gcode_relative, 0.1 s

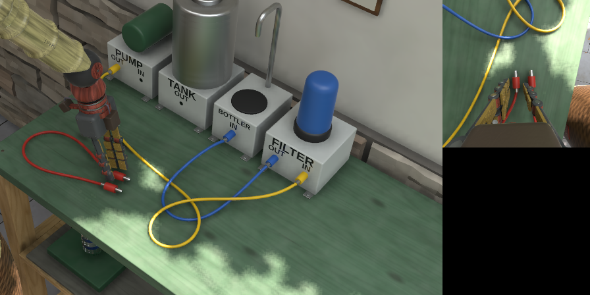R 414 -246 33, -3 -22 -97, -100 5 2, 32. Camera -573 -788 1229, 68 20 -71, 34 -94 7

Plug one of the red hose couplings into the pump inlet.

G91 G1 X-0.3 Y-0.1 Z-2.4
